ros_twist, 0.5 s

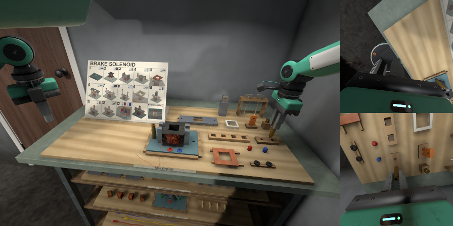R 421 -620 106, 1 0 -100, 99 -15 1, 15. L 377 193 177, 1 0 -100, 64 -77 1, 0. Base. Camera -66 -195 448, 86 -2 -50, -3 -100 0

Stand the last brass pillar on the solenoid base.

right_twist: {linear: {x: -0.002, y: 0.221, z: 0.036}, angular: {x: 0.00, y: 0.00, z: 0.00}}
right_gripper: {position: 0.000}
left_twist: {linear: {x: 0.000, y: 0.000, z: 0.000}, angular: {x: 0.00, y: 0.00, z: 0.00}}
left_gripper: {position: 0.000}
cmd_vel: {linear: {x: 0.000, y: 0.000}, angular: {z: 0.000}}
